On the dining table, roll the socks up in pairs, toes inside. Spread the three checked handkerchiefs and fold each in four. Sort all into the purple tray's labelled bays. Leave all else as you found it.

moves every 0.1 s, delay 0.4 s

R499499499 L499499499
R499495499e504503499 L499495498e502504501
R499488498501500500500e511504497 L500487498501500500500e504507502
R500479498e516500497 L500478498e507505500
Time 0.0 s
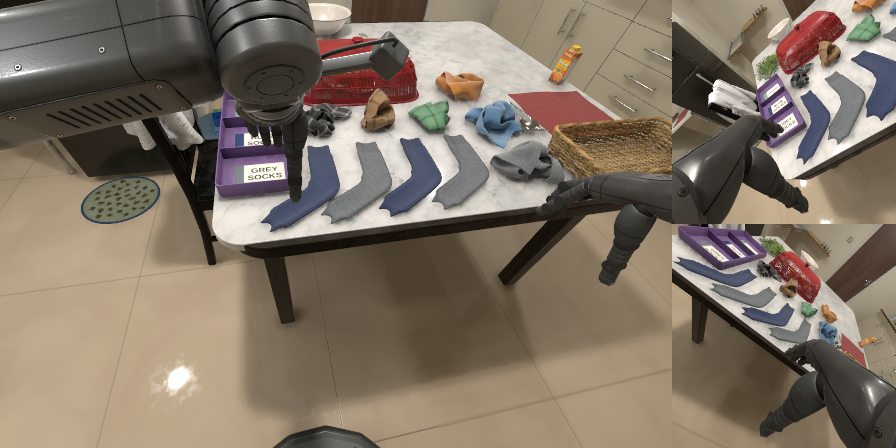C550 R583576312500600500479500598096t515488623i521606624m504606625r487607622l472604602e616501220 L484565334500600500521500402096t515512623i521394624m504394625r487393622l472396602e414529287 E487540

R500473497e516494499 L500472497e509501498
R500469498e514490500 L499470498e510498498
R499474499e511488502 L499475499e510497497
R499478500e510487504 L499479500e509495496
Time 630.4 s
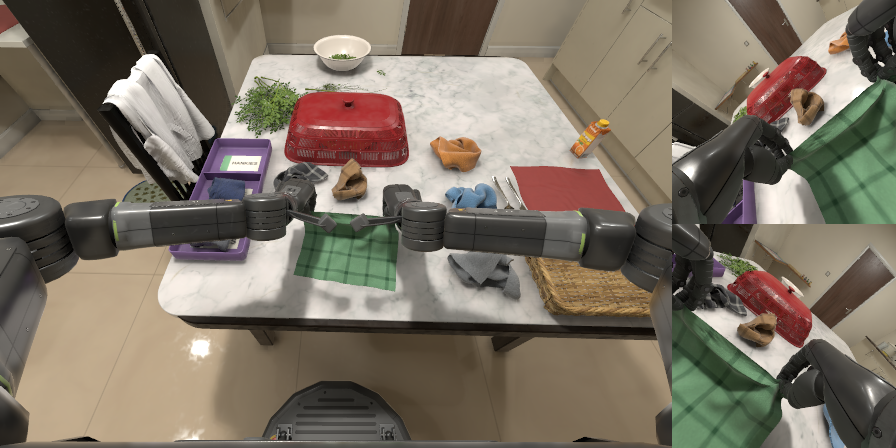C553 R528635359500597525498475597000t511547621i518555625m504557625r487550622l472552609e601575297 L481635363506597525476525406000t517455622i522442625m505443624r487447621l472445609e399575301 E500552

R501503490506500499500 L500503490505500498500
R501504490505500499500 L500504490505500498500
R501505490505500500500 L499505490506500498500
R500506490506500500500e500506496 L499505490506500498500
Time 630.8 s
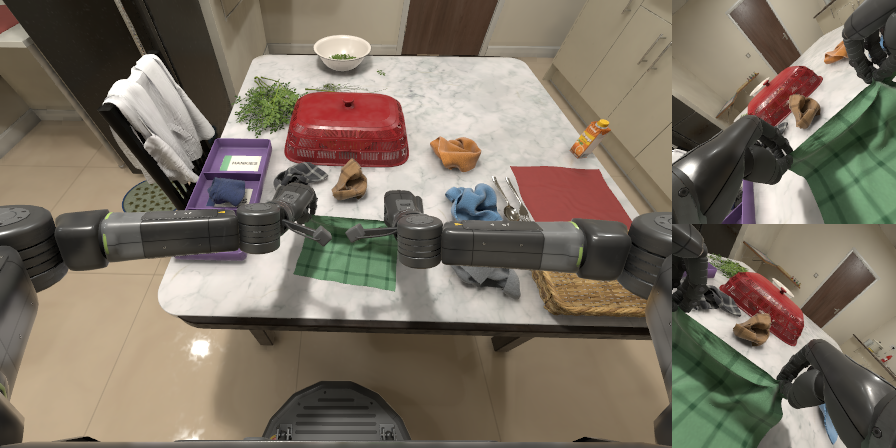C553 R529635355502595532504468595000t511547621i518555625m504557625r487550622l472552609e601578295 L481635359509595531472532410000t517455622i522442625m505443624r487447621l472445609e396577298 E500552

R500506490506500500500 L499507490506500498500
R499507490506500500500 L499507491506500498500
R499508490507500500500 L499508491506500498500
R499509490507500499500 L499508491506500498500
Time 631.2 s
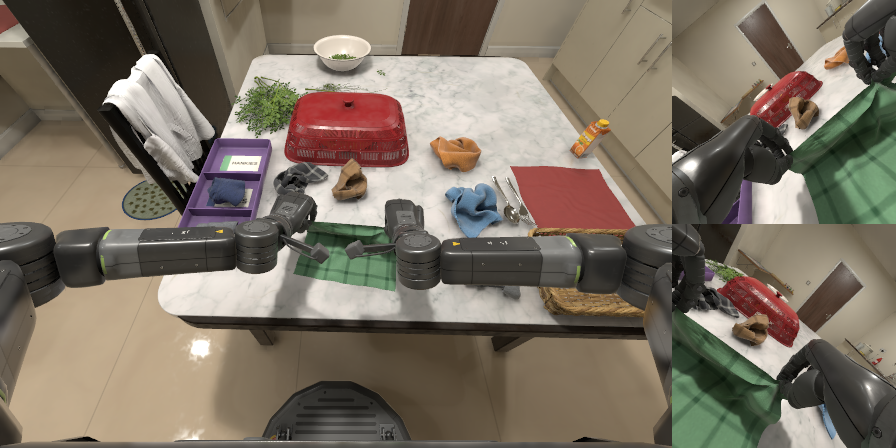C553 R529637352502592538504462592000t511547621i518555625m504556625r487550622l472552609e602580294 L481637356512592537473539412000t517455622i522442625m505443624r487447621l472445609e395581296 E500552

R500509491507500499500 L498509491506500498500
R499509491506500500500 L498509491506500498500e499510492
R499509492506500500500 L498509492506500498500
R499509492506500500500 L499509492506500499500
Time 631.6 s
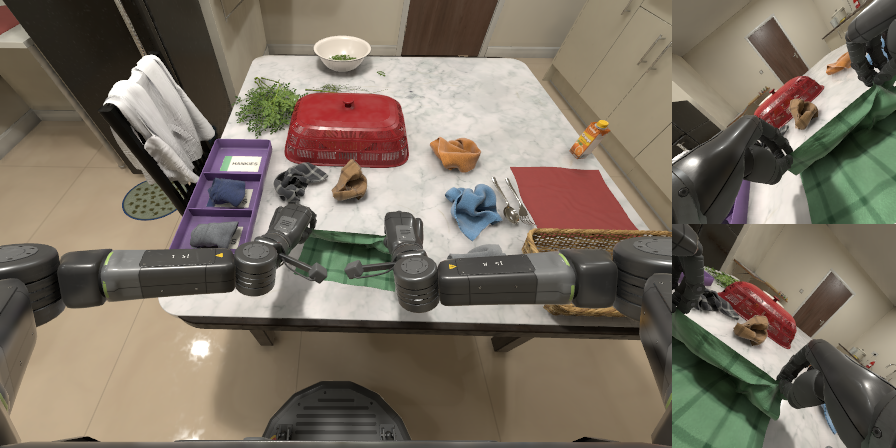C553 R528640349502588547504453588000t511547621i518555625m504556625r487550622l472552609e601584292 L481640353514588545474547416000t517455622i522442625m505443624r487447621l472445609e394587292 E500552

R500509492506500500500 L499509492506500499500
R500508492506500500500 L499508493506500498500
R499509492506500500500 L498509494505500498500
R499509493506500500500e494508499 L498509494505500498500
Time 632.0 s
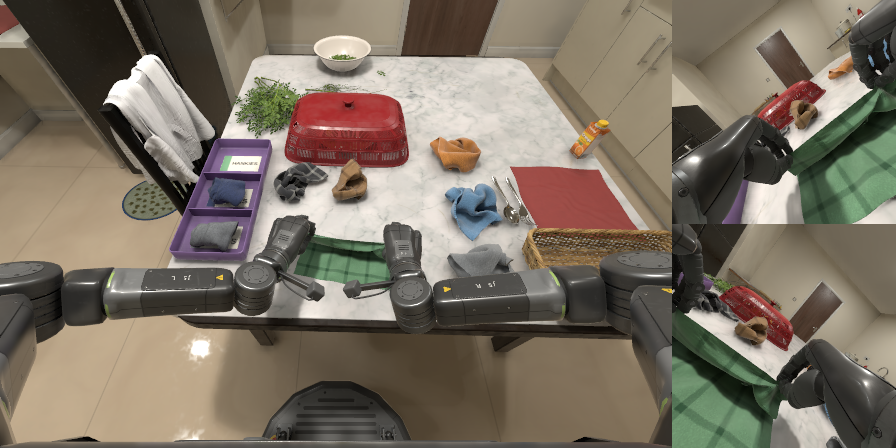C553 R528644346503584554503445584000t511546621i518555625m504556625r487550622l472552609e600589290 L481644350517584552475555420000t517455622i522442625m505443624r487447621l472445609e393591288 E500552

R499507495504500500500e496505500 L499506495504500499500
hold
L500500499
hold
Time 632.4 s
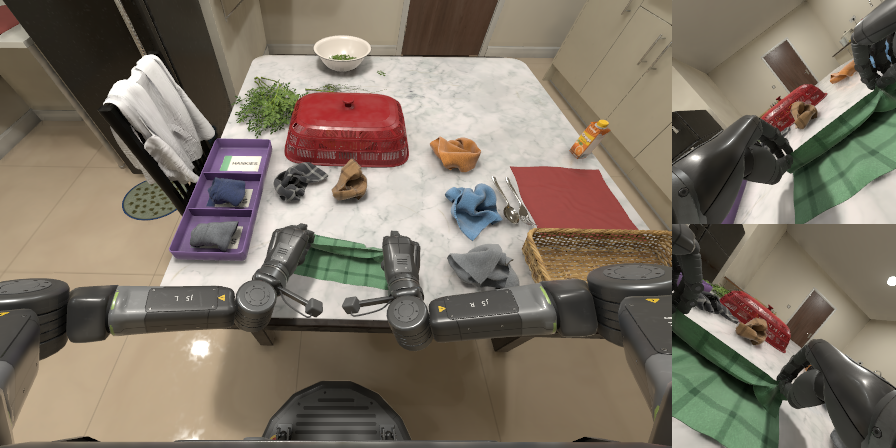C553 R528648342503578562503438578000t511546621i517555625m504556625r487550622l472552609e597595288 L480648347519578559477562425000t517455622i522442625m505443624r487447621l472445609e394596283 E500552

hold
hold
R500499499t507517492i502485494m501494497r500501500l500501500 Lt501480490i498515494m500507497
R500499498t505503499i503494498m500498499r500506500l500505500 L500499499t500487494i498512496m500505498r500498500l500498500
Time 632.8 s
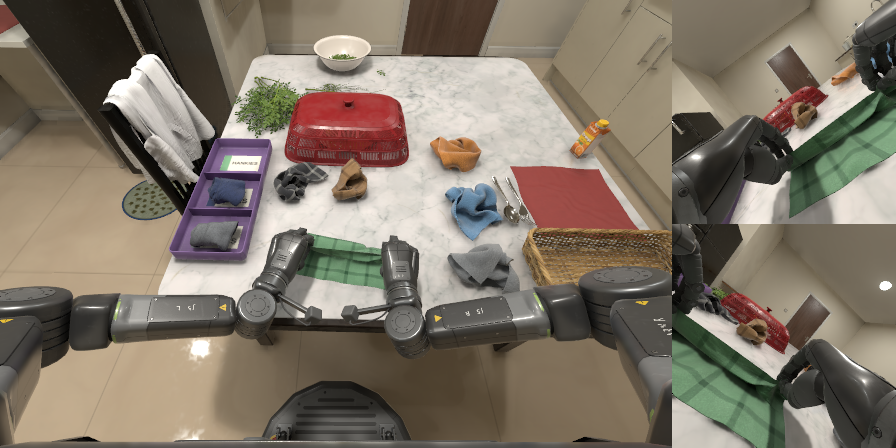C553 R527649342503577564503436577000t511546621i517555625m504556625r487550622l472552609e597595288 L480649346519577561477564427000t517455622i522442625m505443624r487447621l472445609e394597283 E500552

R499499497t504492503i503502500m500501500r500507500l500508500 Lt499500500i499504499m499500500r500495500l500495500
R499499496t504486503i502507500m500505500r500510500l500510500 L499499498t498512503i499497500m499495501r500492500l500492500
R499499495500499500500t504488503i501505500m500503500r500504500l500505500 L499499497i500498500m500497501r500494500l500494500
R499499495t501489501i500508500m500506500r500507500l500507500 L500499497t499515502i500493501m500493501r500493500l500493500
R499499495t500497500i500502500m500502500r500503500l501502500 L501499497t500505500i500498500m500498500r500498500l500498500
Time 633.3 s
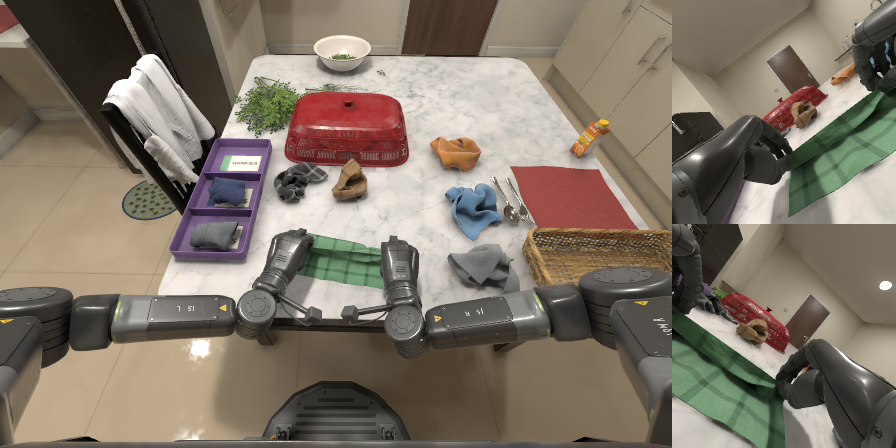C553 R527649341503577564503436577000t512545621i520555625m504557625r487554622l472555609e597595288 L480649346519577561477564427000t517455622i521442625m505443624r487446621l472444609e394597283 E500552

R499498494t499496500i500504500m500504500r500505500l501505500 L500497495t500505500i500496500m500496500r500496500l500496500
R500497492499500500500i500502500 L499495493499500500500t500501500i500498500m500499500r500498500l500498500
R500494490t500497500i500503500m500503500r500503500l500503500 L497493492t500503500i500496500m500497500r500496500l500496500
R500491488499500500500t500498500i500502500m500503500r500502500l500502500 L497491491499500501500
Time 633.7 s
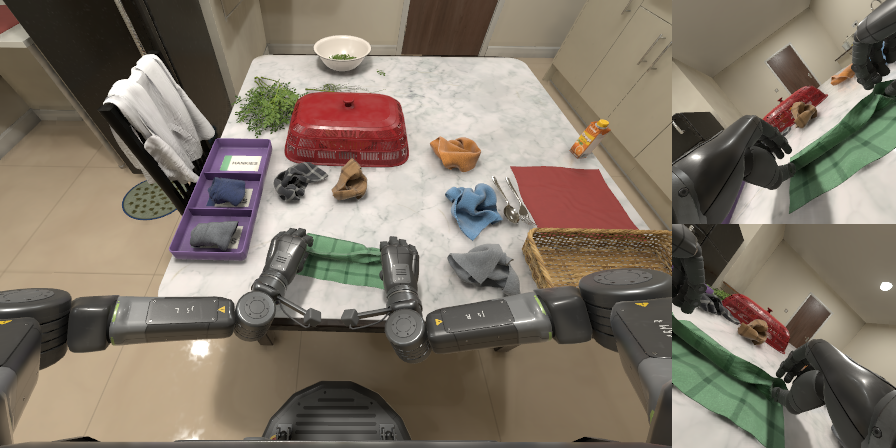C553 R527649339503577564503436577017t516530624i521563625m504563625r487563622l472565610e597595287 L480649345519577561477564427018t515470624i521437626m504437625r487437621l472435609e394597282 E500552

R499489487498500500500t500498500i500502500r500502500l500502500 L496490490498500501500t500502500i500498500m500497500r500498500
R500489487t500498500i500503500m500502500r500503500l500502500 L497489489498500501500t500502500i500498500r500498500l500498500e493492500
R501488488496500500500t500498500l500502500 L496488490496500501500t500502500m500498500
R502487488493500500500t500498500i500502500m500502500r500502500l500502500e507491501 L496487491494500502500t500503500i500498500m500498500r500498500l501498500
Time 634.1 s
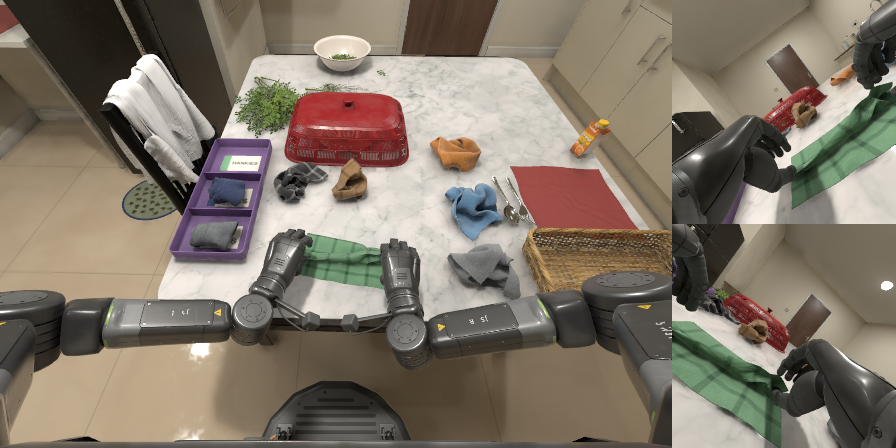C553 R527647336503578563502437577023t515528624i521566625m504566625r487566622l473568609e598596286 L479647342519578560477563426023t515472624i521434625m504434625r487433621l472431609e392596281 E500552

R504485489492500500500e508489502 L496485492492500502500t500502500
R505483488492500501500t500498500i500502500m500502500r500502500l500502500e509489500 L495483492492500502500t500502500i500498500m500498500r500498500l500498500
R506482488492500501500e511489499 L494482492492500502500
R506482488492500500500e511488499 L494482492493500502500
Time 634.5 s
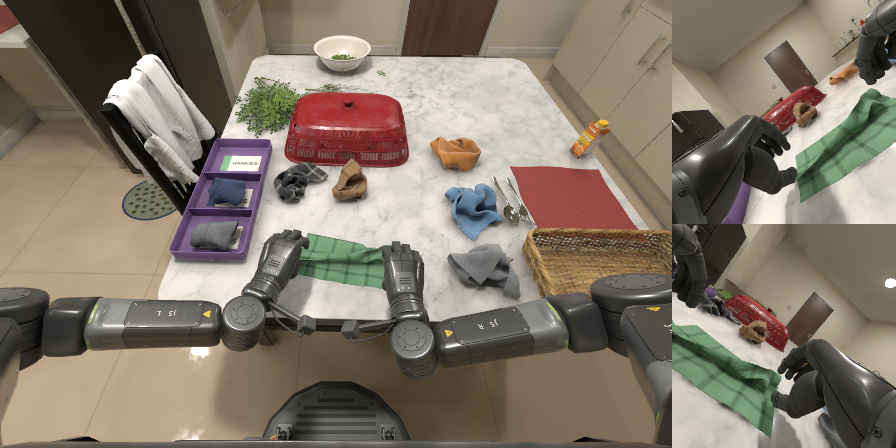C553 R527643331503580559503441580027t515526624i521568625m504568625r487569622l473571609e600595286 L477643338518580557476559423027t515474624i521432625m504432625r487432621l472430609e389594281 E500552

R505488492 L496488495496500502500
hold
L500499500
hold
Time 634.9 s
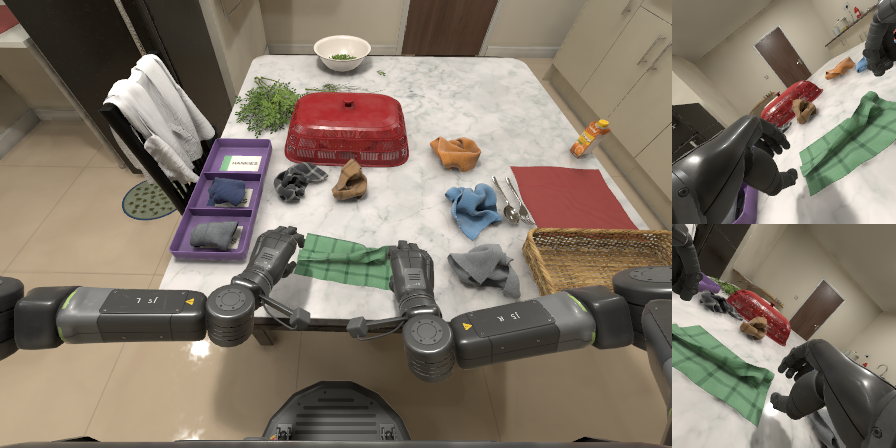C553 R529637326502587550503450587031t515524624i521570625m504570625r487571622l473573609e604590286 L475637335515587547474550417031t515476624i521430625m504430625r487430621l472428609e385588282 E500552

hold
hold
R500499509493499500500t500497500i500502500m500503500r500502500l500503500 L503499506493501502500t500503500i500497500m500498500r500497500l500497500
R500498517487499500500 L506499512487502504500
R501496521484499500500t500495500i500505500m500505500r500505500l500505500 L507498515485502505500t500505500i500495500m500495500r500495500l500495500
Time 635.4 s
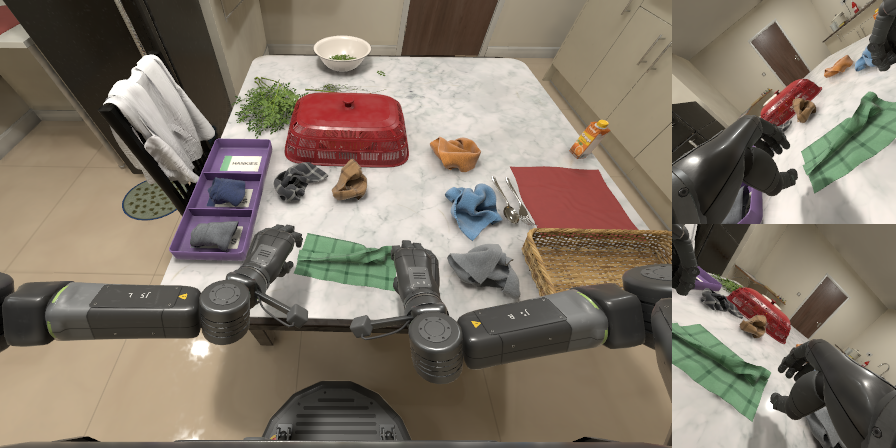C553 R530635324502588547503453588031t515524624i521571625m504570625r487571622l473573609e605588285 L474635334514588545474547416031t515476624i521430625m504430625r487429621l472428609e384586282 E500552

R500497520483498501500t500497500i500502500m500502500r500502500l500502500 L507499514485502505500t500502500i500498500m500498500r500498500l500498500
R500497519484498501500t500494500i500505500m500505500r500505500l500505500e503479510 L506498514485502506500t500506500i500495500m500494500r500495500l500495500
R500497518484498500500t500497500i500502500m500502500r500502500l500502500e501479511 L506498513485503506500t500502500i500498500m500498500r500498500l500498500
R500498516484498500500t500494500i500506500m500506500r500506500l500506500e499482511 L505499512484503505500t500507500i500494500m500494500r500494500l501495500
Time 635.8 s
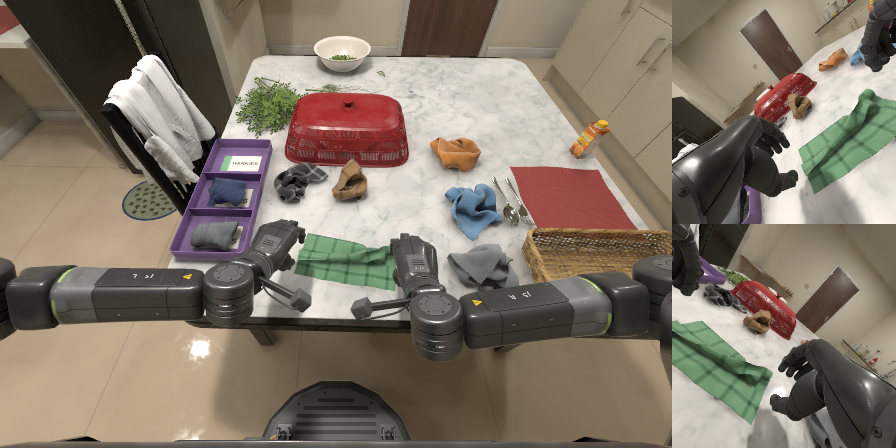C553 R530635328502593537502463593036t515521624i521572625m504573625r487573622l473575610e606585287 L476635337511593535471536412036t515479624i521427625m504428625r487427622l472425609e386583286 E500552

R500498515484498500500t501498500i500502500m500502500r500502500l500502500 L504500512484502505500t500502500i500498500m500498500r500498500l500498500
R501499514484498500500t501494500i500507500m500506500r500507500l500505500 L504500512485502505500t500507500i500494500m500493500r500494500l500493500e517481520
R501499513484498500500t500498500i500502500m500502500r500502500l500502500 L503499512485502505500t500502500i500498500m500498500r500498500l500498500e517482518
R501501513483498500500t500494500i500505500m500506500r500506499l500505500 L503501513485502506500t501506500i500494500m500494500r500494500l501497500e519485517
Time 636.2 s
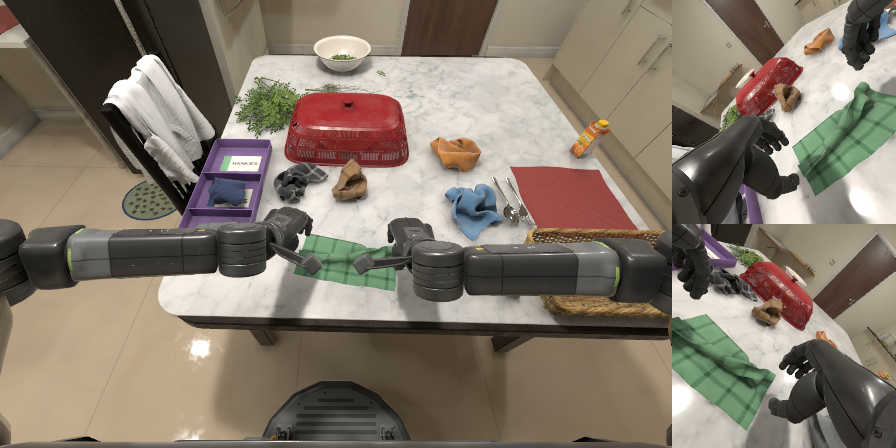C553 R530634335501599514499486599046t514516624i521577625m504577625r487578622l473580610e607577291 L478635341504599514465514407045t515483624i521423625m504423626r487422622l472421609e390576294 E500552

R501504512483498500500t500498500i499501500m500502500r500502499l500502500 L503505513485502506500t501502500i500498500m500499500r500498500l500499500
R501507511484498499500t500495500i499505500m500505500r500505500l500504499 L502508513485503506500t500505500i500495500m500495500r500495500l500496500
R502512510484498499500t500498500i500502500m500502500r500502500l500501499 L501510512485503506500t500502500i500498500m500498500r500498500
R502513508485498499500t500496500i500505500m500504500r500504500l500503499 L502511510485502507500t500504500i500496500m500496500r500496500
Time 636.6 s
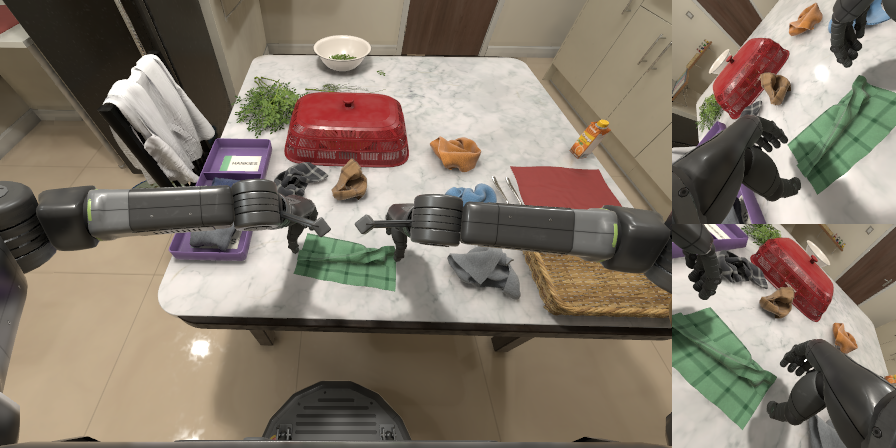C553 R530635340500600491497509600056t515512624i522582625m504582625r487583622l472585610e606571294 L479636346497600491463491408056t514489624i521418625m504418626r487417622l472415609e396569302 E500552

R501513506486498499500t500497500i500503500l501501500 L502512507487502506500t500503500l500497499
R501513502491498500500 L501512503492501504500
R500512499496499500500l500501500 L500512500
R499512496 L499512498500500500500
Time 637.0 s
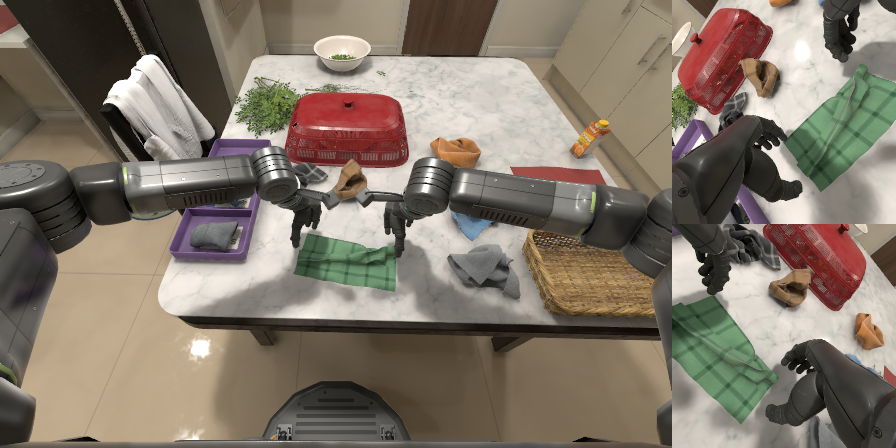C553 R531639345502594465494535594065t515507624i521587625m504587625r487588621l472589609e600570300 L480640351486594468461465415065t515493624i521413626m504413626r487412622l472411609e409567309 E500552

R499512495 L499512497
R499513494 L499512497
R499512494 L500512496500500500500
R499508495 L500508497
